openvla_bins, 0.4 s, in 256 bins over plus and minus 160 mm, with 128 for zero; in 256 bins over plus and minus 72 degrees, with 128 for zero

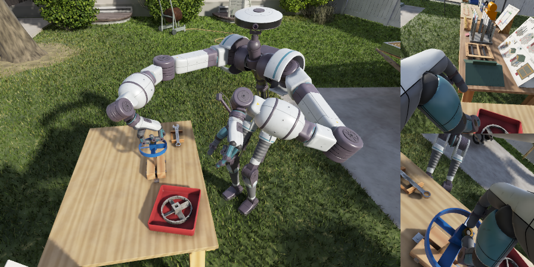R -230 47 1160, -1 81 59, 94 -20 28, 7, tips 24 38 133, 27 77 135, 9 55 93. L 58 91 908, -60 76 27, -37 -56 74, 34, tips 22 -21 153, 21 -95 154, 9 -54 93. Base. Camera 1786, 1 -81 -59

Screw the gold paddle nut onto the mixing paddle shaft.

128 128 128 128 140 136 13 128 128 128 128 125 127 128 128 127 128 128 128 128 128 128 73 128 128 128 128 128 128 128 128 128 128 128 128
